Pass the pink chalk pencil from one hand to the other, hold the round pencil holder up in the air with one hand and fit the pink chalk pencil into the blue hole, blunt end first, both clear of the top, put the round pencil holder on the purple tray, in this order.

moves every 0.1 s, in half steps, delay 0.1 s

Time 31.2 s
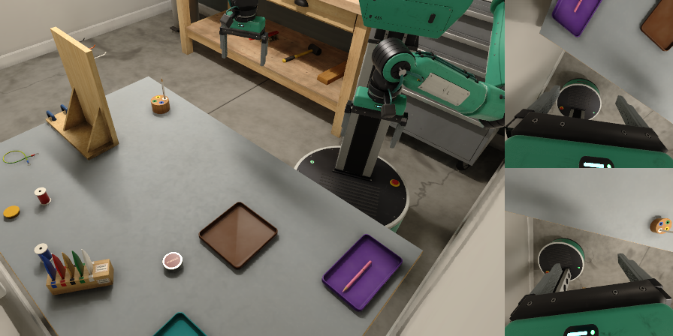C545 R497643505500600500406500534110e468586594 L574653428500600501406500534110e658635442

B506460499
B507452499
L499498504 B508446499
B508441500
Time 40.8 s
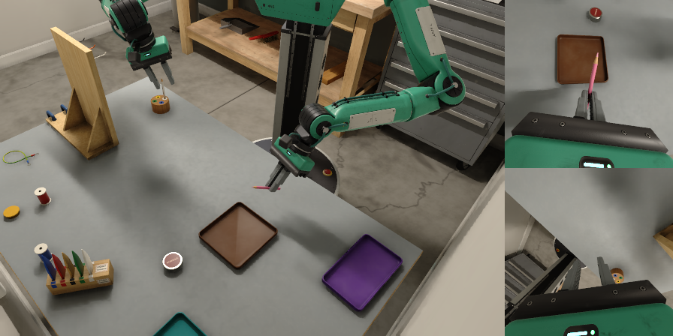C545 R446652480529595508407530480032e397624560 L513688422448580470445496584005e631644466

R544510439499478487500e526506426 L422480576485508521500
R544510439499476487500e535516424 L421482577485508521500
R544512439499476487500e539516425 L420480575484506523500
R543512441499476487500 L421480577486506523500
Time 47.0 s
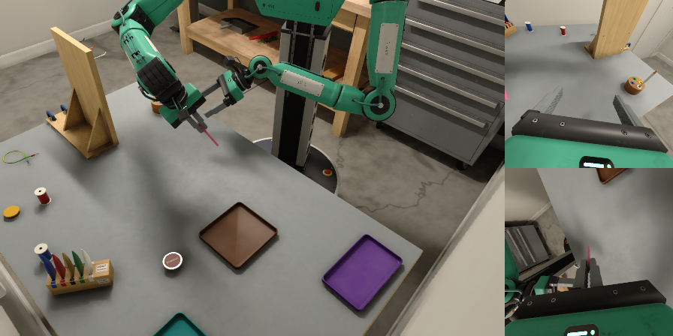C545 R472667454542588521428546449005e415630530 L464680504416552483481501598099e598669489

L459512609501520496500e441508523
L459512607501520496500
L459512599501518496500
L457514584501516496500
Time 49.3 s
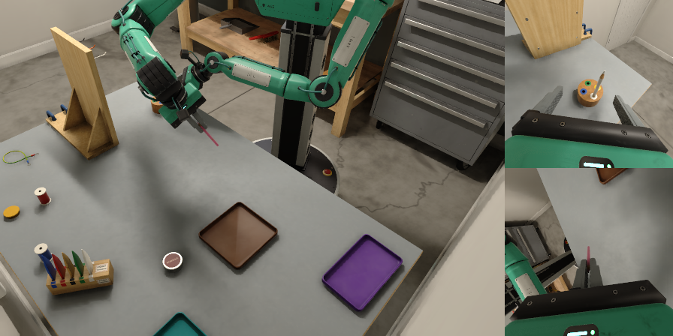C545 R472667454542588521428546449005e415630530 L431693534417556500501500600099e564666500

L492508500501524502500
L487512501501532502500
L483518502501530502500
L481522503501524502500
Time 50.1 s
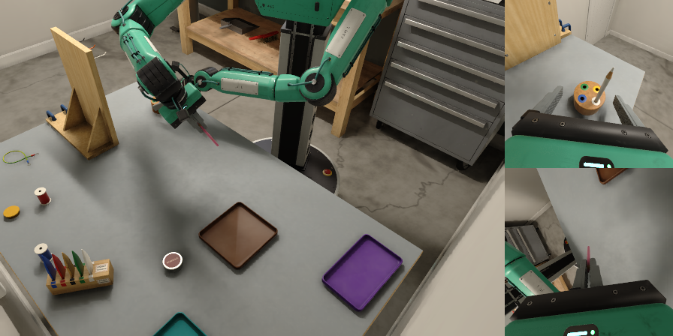C545 R471667454542588521428546449005e415630530 L423702535419554523527500596099e553654491

L495508503
hold
hold
hold
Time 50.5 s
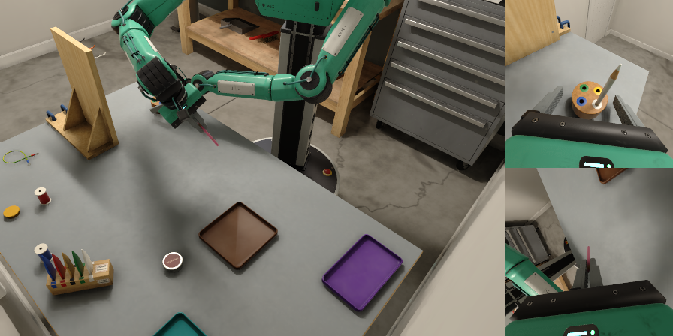C545 R472667454542588521428546449005e415630530 L422704536419554523527500596099e552654492

L504498501500500500460
L504498501500500500460
L502498500500500500460
L502498500500500500460
L502498500500500500490
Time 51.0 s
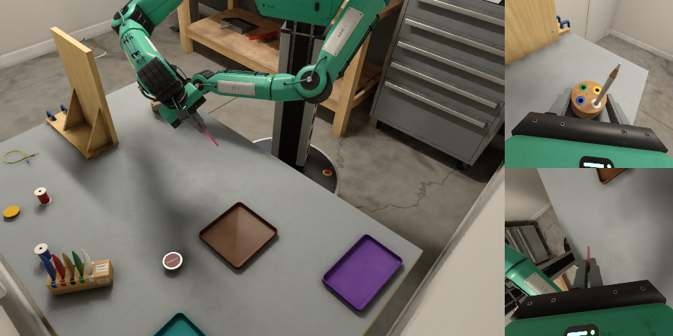C545 R472667454542588521428546449006e415630530 L422704536419554523527500596064e552654492

L501498502500500500490
L504494501500500500490
L508486500
L519472497
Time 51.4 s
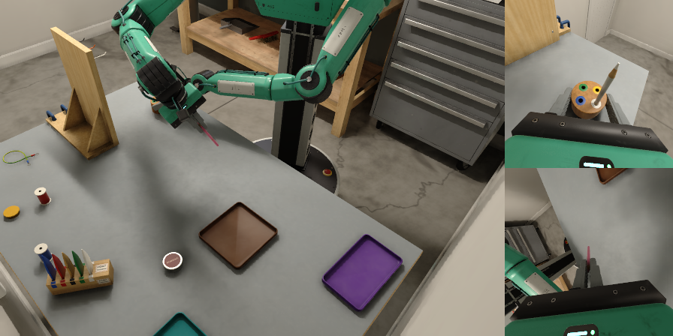C545 R471667454542588521428546449006e415630530 L422703536419554523527500596064e553654491

L537460491
R508496500 L555456478500496500500e549502461
R516492496499502504500 L567462463500490500500e569512463
R527488492496506507500 L573472446500482502500e583526479
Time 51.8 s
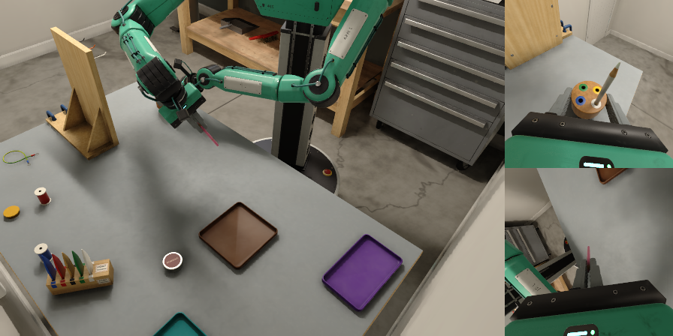C545 R472667454542588521428546449006e416630529 L431696532419555521525500597064e563656484

R536484488495508511500 L575484428500472502500
R543482486495510513500 L576490416500466500500
R546478482496510516500 L577492412500464500500
R546478482496510516500 L576492409500462500500
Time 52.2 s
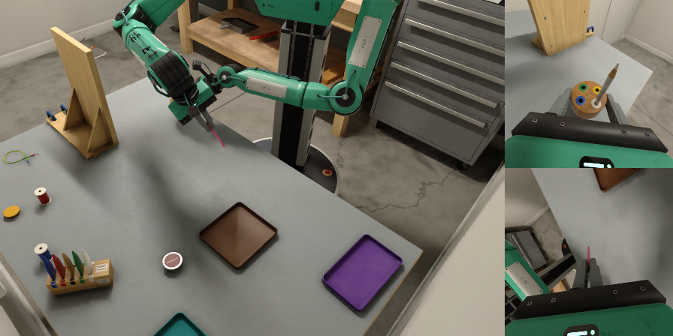C545 R478665452536592516422539452006e418629526 L445693519417555507508500600064e579662484

R546478482494510515500 L576494408500462502500e582528520
R546480482494512515500 L578494410498462501500e578522519
R546478482494512515500 L578494410498462500500e571518520
R545478484496510516500 L578492410500462500500e567514523
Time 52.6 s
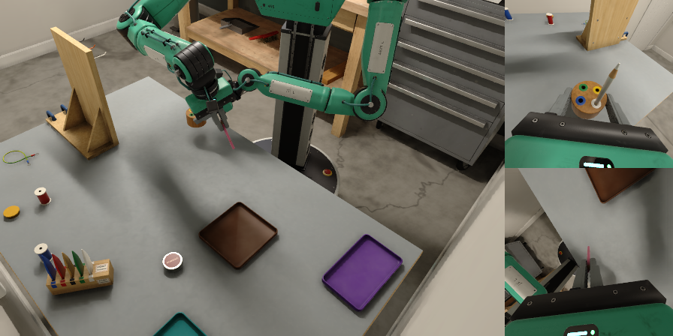C545 R489660447525596510413527458006e424626517 L463691497418555481478500597064e601669489

R545478484496510516500 L580494410500462500500e563510522
R545478484496510516500 L580494410498460500500e557506520
R545478484495510513500 L580494410498460500500e551504517
R543478484495510513500 L580492410500462500500e548504516
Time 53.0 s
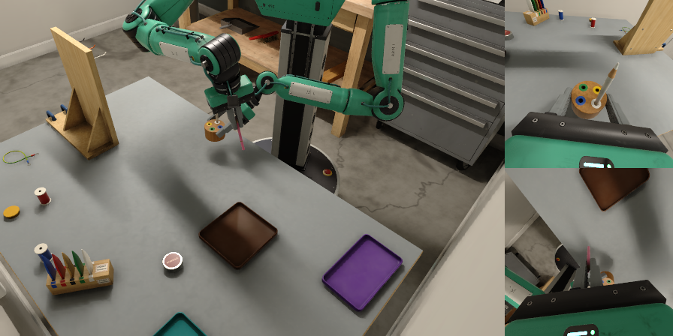C545 R498656443515599505408516464006e431623509 L479690477427555459451500587064e613670493

R543478484494510515500 L581494413500462500500e544502513
R543478486496510516500e538470462 L577492414500464502500e537498509
R540480487497510514500e530458462 L572488417498466500500e530496503
R529484491496508509500e522460470 L560482422498472500500e522492493
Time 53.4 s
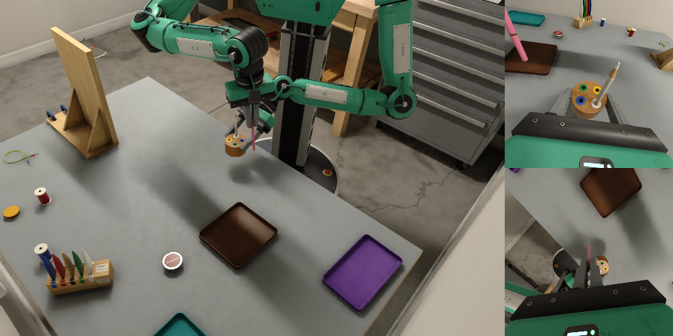C545 R507652440504600501404504471006e439616501 L496689458440555442430500571064e622670495

R518490494497504505500 L541474432500482500500
R509494498 L525468440500492500500
L514464450
L510468459
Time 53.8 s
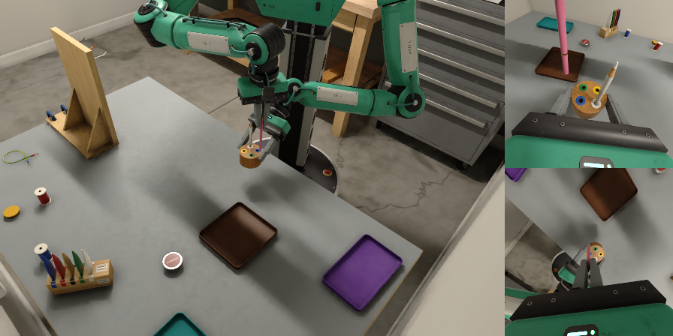C545 R511650438501600500403501474006e441614498 L504683444447555435423500563064e625667490

L507476473
L504484484
hold
hold
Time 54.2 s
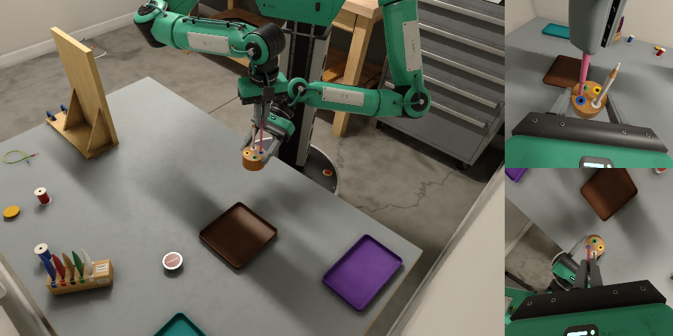C545 R511650438501600500404501474006e441614499 L506679438447555435423500563064e626665487

hold
hold
hold
R499498504 L497498503
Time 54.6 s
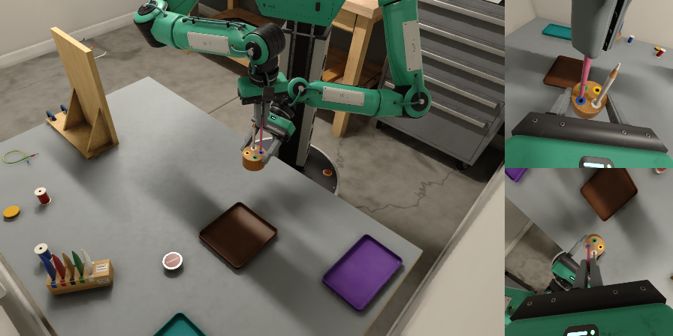C545 R511650438501600500404501474006e441614499 L505679438447555435423500563064e625665487

hold
L497498503
R500498502
hold
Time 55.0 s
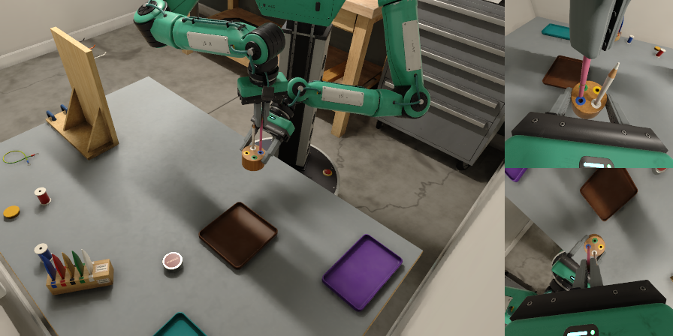C545 R511650439501600500404501474006e441614499 L505679438447555435423500563064e625665488

hold
hold
hold
hold
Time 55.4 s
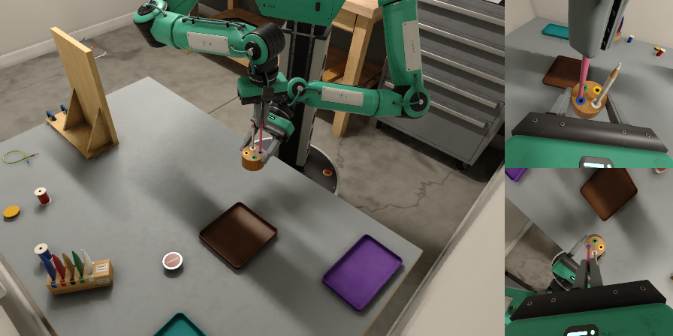C545 R511650438501600500404501474006e441614499 L505679438447555435423500563064e625665488

R499502504
R501504506
R500508508
R500508508
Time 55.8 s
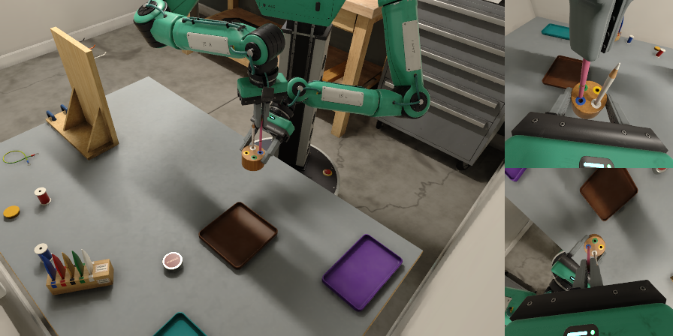C545 R511651439501600500404501474006e441614499 L505679438447555435423500563064e625665488

R501510506
R501510504
R500510502
R500508502
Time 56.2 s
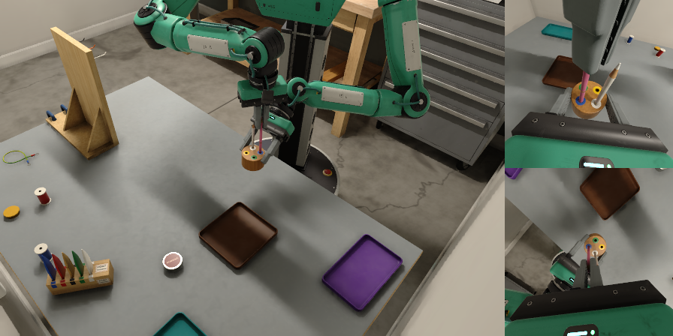C545 R511653439501600500404501474006e440616500 L505679438447555435423500563064e625665488

hold
hold
hold
R500504502
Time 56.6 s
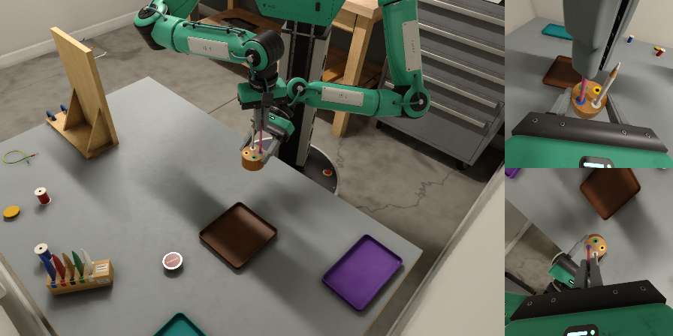C545 R511654439501600500404501474006e441616500 L505679438447555435423500563064e625665488

R500512502
R499520504
R499524504
R499522504
